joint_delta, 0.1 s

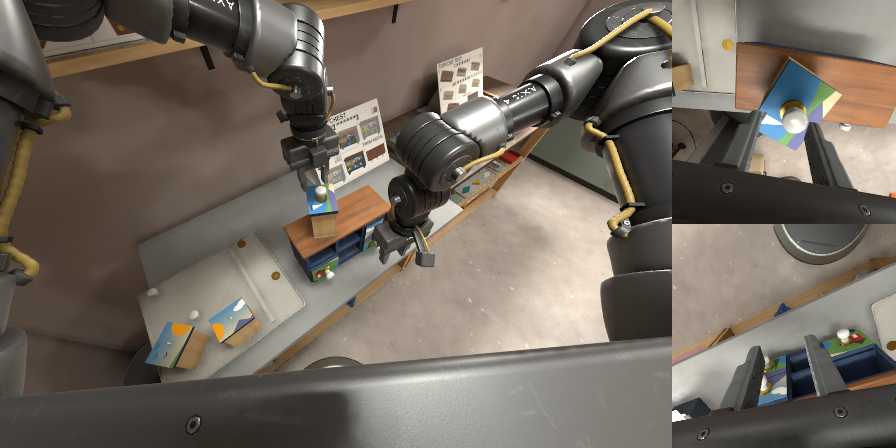R joints 106 22 -111 135 -70 0 0, 376 -160 313, 0 0 -100, -35 94 0, 40. L joints 125 -6 -131 88 -45 36 -150, 538 13 405, 0 0 -100, 41 -91 0, 43. Torso joints 908. Base. Camera 124 -8 795, 59 -4 -81, -8 -100 0

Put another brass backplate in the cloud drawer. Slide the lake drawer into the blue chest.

R545489533469493574430500 L494582508572470449630500 B500500500
